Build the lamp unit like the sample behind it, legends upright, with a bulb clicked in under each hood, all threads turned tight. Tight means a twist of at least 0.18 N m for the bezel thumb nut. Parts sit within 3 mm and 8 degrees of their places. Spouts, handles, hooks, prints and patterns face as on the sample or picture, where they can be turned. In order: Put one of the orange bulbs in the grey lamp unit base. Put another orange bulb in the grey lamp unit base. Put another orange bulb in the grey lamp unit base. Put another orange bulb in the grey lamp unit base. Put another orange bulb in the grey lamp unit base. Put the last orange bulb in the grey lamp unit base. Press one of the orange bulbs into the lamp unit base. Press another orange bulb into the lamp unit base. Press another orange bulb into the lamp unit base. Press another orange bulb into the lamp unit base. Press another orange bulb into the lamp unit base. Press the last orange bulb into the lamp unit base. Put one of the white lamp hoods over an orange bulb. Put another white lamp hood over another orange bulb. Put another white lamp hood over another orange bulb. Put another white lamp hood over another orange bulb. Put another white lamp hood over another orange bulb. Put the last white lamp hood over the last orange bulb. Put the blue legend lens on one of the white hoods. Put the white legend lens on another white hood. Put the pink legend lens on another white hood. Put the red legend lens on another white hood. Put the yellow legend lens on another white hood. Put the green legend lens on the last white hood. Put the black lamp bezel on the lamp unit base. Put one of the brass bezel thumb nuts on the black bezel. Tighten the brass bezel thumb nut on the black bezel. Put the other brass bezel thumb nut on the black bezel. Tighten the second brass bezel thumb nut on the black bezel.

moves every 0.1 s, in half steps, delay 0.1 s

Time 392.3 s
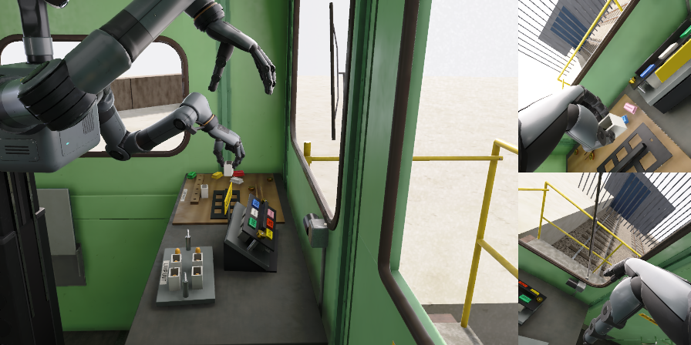C518 R493531487499600500600501496096t517487622i529606623m506607625r482607621e424527425 L476607598501598521400501501021t517473624i525436625m506435625r486458556e383602628

L479466398500494502500
L477474396500494500500
L477484394498494500500
L477498394498494502500
L477510394500494502500
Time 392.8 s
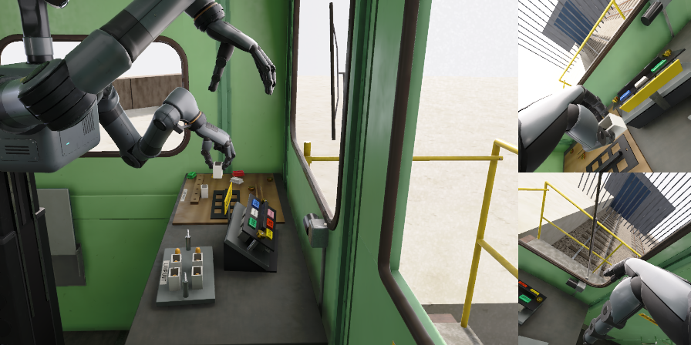C518 R493531487499600500600501496096t517487622i529606623m506607625r482607621e424527425 L470601570499598521400500495021t517473624i525436625m506435625r486458556e399605616

L477520396500494500500e521524418
L479524398498496500500e490538386
L478530400498496500500e481530394
L478540402500494500500
L480558414500494500500
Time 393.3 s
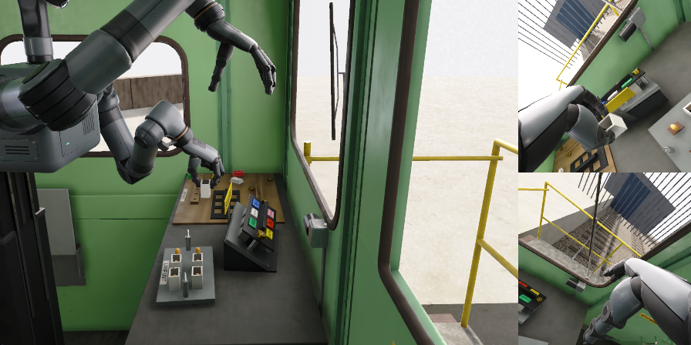C518 R493531487499600500600501496096t517487622i529606623m506607625r482607621e424527425 L464609543498598521401500490021t517473624i525436625m506435625r486458556e399612592

L484576428498494500500
L487584445
L491582457500498500500
L494572473500498500500
L496556486
